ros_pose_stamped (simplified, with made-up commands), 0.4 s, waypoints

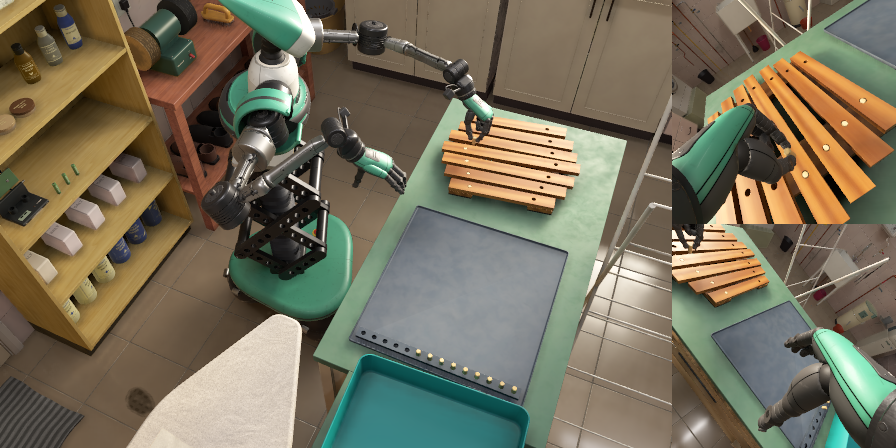R 346 -399 271, 0 0 -100, 100 0 0, 96, tips 15 -12 123, 21 106 124, 4 106 125, -12 107 122, -28 104 102. L 651 -30 88, -9 -17 -98, -90 44 0, 2, tips 15 -34 124, 16 -58 125, 6 -44 71, -9 -40 63, -21 -39 57. Base. Camera 355 -1498 1449, -7 63 -77, 100 4 -6
right_pose: {position: {x: 0.3460, y: -0.3985, z: 0.2708}, orientation: {x: -0.707, y: -0.707, z: 0.000, w: 0.001}}
right_gripper: {position: 0.0960}
right_thumb: {thumb_x: 0.0150, thumb_y: -0.0122, thumb_z: 0.1230}
right_index: {index_x: 0.0211, index_y: 0.1057, index_z: 0.1242}
right_middle: {middle_x: 0.0040, middle_y: 0.1063, middle_z: 0.1253}
right_ring: {ring_x: -0.0125, ring_y: 0.1067, ring_z: 0.1216}
right_little: {little_x: -0.0281, little_y: 0.1044, little_z: 0.1022}
left_pose: {position: {x: 0.6511, y: -0.0304, z: 0.0882}, orientation: {x: 0.529, y: -0.843, z: 0.050, w: 0.084}}
left_gripper: {position: 0.0016}
left_thumb: {thumb_x: 0.0150, thumb_y: -0.0342, thumb_z: 0.1240}
left_index: {index_x: 0.0158, index_y: -0.0577, index_z: 0.1254}
left_middle: {middle_x: 0.0065, middle_y: -0.0439, middle_z: 0.0707}
left_ring: {ring_x: -0.0095, ring_y: -0.0401, ring_z: 0.0630}
left_little: {little_x: -0.0209, little_y: -0.0392, little_z: 0.0571}
base: {forward: 0.0000, left: 0.0000, turn_left: 0.000}

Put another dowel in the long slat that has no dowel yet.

right_pose: {position: {x: 0.3460, y: -0.3981, z: 0.2710}, orientation: {x: -0.707, y: -0.707, z: 0.000, w: 0.001}}
right_thumb: {thumb_x: 0.0149, thumb_y: -0.0120, thumb_z: 0.1231}
right_index: {index_x: 0.0211, index_y: 0.1056, index_z: 0.1243}
right_middle: {middle_x: 0.0039, middle_y: 0.1063, middle_z: 0.1253}
right_ring: {ring_x: -0.0126, ring_y: 0.1067, ring_z: 0.1216}
right_little: {little_x: -0.0282, little_y: 0.1043, little_z: 0.1022}
left_pose: {position: {x: 0.6577, y: 0.0243, z: 0.0891}, orientation: {x: 0.467, y: -0.879, z: 0.027, w: 0.092}}
left_gripper: {position: 0.0003}
left_thumb: {thumb_x: 0.0150, thumb_y: -0.0368, thumb_z: 0.1234}
left_index: {index_x: 0.0158, index_y: -0.0552, index_z: 0.1247}
left_middle: {middle_x: 0.0064, middle_y: -0.0437, middle_z: 0.0711}
left_ring: {ring_x: -0.0104, ring_y: -0.0411, ring_z: 0.0620}
left_little: {little_x: -0.0209, little_y: -0.0392, little_z: 0.0561}
base: {forward: 0.0000, left: 0.0002, turn_left: 0.000}
